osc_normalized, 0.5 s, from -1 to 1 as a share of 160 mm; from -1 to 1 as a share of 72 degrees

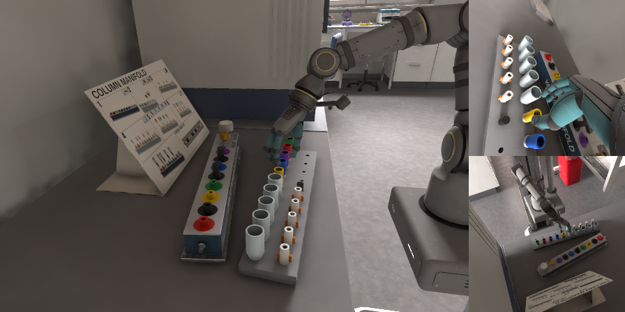R 457 46 111, 1 0 -100, 74 67 0, 37, tips 13 14 104, 20 64 106, 6 65 105. Base. Camera 432 689 431, 19 -87 -44, -98 -20 -4

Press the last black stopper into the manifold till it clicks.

[-0.148, -0.017, -0.095, 0.003, 0.002, -0.019, 0.08, 0.000, 0.000, 0.000, 0.000, 0.000, 0.000, 0.000, 0.000, 0.000, 0.000, 0.000, 0.000]
